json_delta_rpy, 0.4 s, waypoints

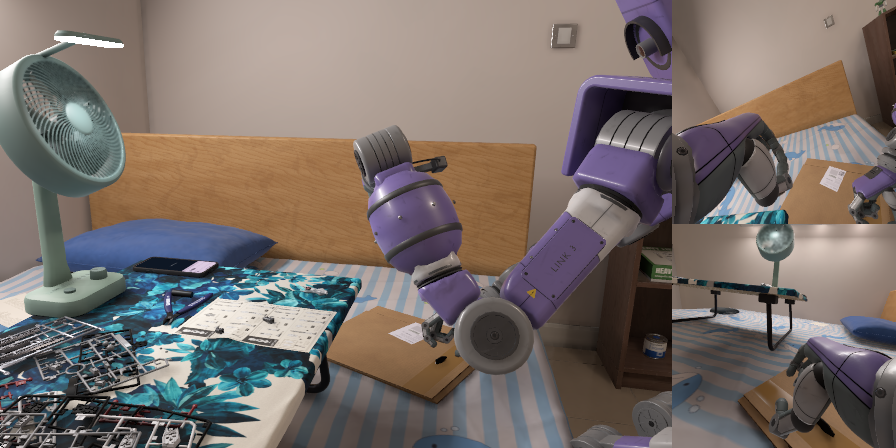R 440 205 63, -18 53 -83, 67 68 29, 22, tips 16 21 106, 17 73 107, 6 44 74, -10 40 66. L 474 318 346, 23 -35 -91, -83 41 -37, 0, tips 17 -39 106, 19 -51 107, 6 -43 68, -10 -41 61. Camera -267 903 563, 82 -51 -24, -53 -85 1

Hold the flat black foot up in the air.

{"right": {"position": {"x": 1.4, "y": -13.9, "z": -4.8}, "rotation": {"roll": -16.9, "pitch": -21.5, "yaw": 15.6}, "grip": 0.16, "thumb": {"thumb_x": 0.0, "thumb_y": 0.6, "thumb_z": -0.2}, "index": {"index_x": 0.3, "index_y": -2.1, "index_z": 0.7}, "middle": {"middle_x": 0.4, "middle_y": 0.0, "middle_z": -0.3}, "ring": {"ring_x": 0.0, "ring_y": -0.5, "ring_z": 0.8}}, "left": {"thumb": {"thumb_x": 0.4, "thumb_y": -1.6, "thumb_z": -0.1}, "index": {"index_x": 0.8, "index_y": 2.3, "index_z": -1.5}, "middle": {"middle_x": -0.1, "middle_y": -0.1, "middle_z": 0.0}, "ring": {"ring_x": 0.0, "ring_y": 0.0, "ring_z": 0.2}}}
